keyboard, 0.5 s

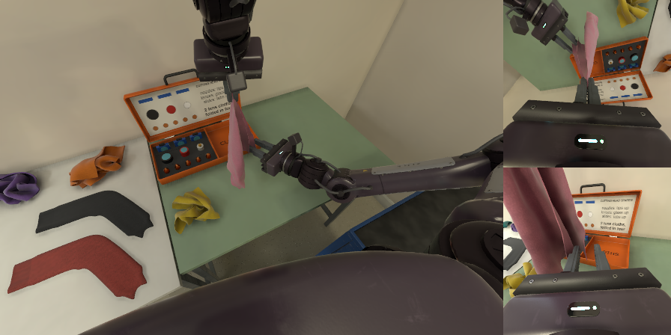R 7 462 416, -75 17 64, 65 0 76, 26. L -42 254 376, -4 94 34, -99 0 -11, 2. Base. Head -16 54. Camera 640, 0 82 58, 100 0 0

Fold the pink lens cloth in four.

R> a3 f1 w3 L> x2
